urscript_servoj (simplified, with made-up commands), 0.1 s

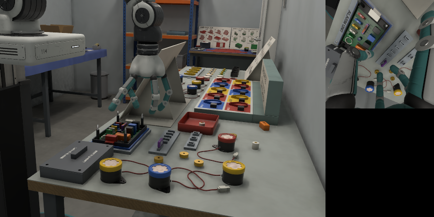R joints 6 27 123 0 30 9, 494 -45 918, 1 0 -100, 96 -27 1, 57, tips 0 -36 147, 113 -36 129, 21 30 147, -21 30 146, -113 -37 129. Torso joints 734. Base. Camera 761 -900 1168, -24 93 -28, 97 26 4
servoj([0.1070, 0.4662, 2.1446, 0.0050, 0.5169, 0.1591])
rq_move(163)
set_thumb([0.000, -0.036, 0.147])
set_index([0.113, -0.036, 0.129])
set_middle([0.021, 0.030, 0.147])
set_ring([-0.021, 0.030, 0.146])
set_little([-0.113, -0.037, 0.129])
set_torso([0.734])
set_base([0.000, 0.000, 0.0000])

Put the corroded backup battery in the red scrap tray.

servoj([0.1931, 0.4147, 2.2600, -0.0051, 0.4590, -0.1712])
set_thumb([0.000, -0.036, 0.146])
set_little([-0.112, -0.037, 0.129])
